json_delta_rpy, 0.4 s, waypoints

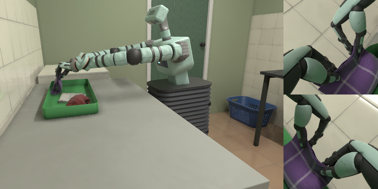R 824 -42 102, 53 25 -81, 74 34 59, 0, tips 14 30 106, 21 41 105, 4 43 107. L 823 28 102, 53 -25 -81, -74 34 -58, 0, tips 14 -30 106, 17 -43 105, 7 -42 107. Base. Camera 756 1362 346, -31 -91 -28, -94 33 0

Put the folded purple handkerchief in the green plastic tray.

{"right": {"position": {"x": -49.7, "y": 0.3, "z": -45.8}, "rotation": {"roll": -2.1, "pitch": 3.6, "yaw": -0.1}, "thumb": {"thumb_x": -0.3, "thumb_y": 23.0, "thumb_z": -9.0}, "index": {"index_x": -5.2, "index_y": -12.0, "index_z": -5.1}, "middle": {"middle_x": -0.3, "middle_y": -8.1, "middle_z": -4.3}}, "left": {"position": {"x": -49.4, "y": 0.7, "z": -46.6}, "rotation": {"roll": 1.8, "pitch": 3.5, "yaw": -0.1}, "thumb": {"thumb_x": 1.0, "thumb_y": -22.0, "thumb_z": -8.9}, "index": {"index_x": -0.8, "index_y": 11.3, "index_z": -5.0}, "middle": {"middle_x": -2.7, "middle_y": 8.9, "middle_z": -4.7}}, "base": {"forward": 0.2, "left": 0.1, "turn_left": 0.0}}
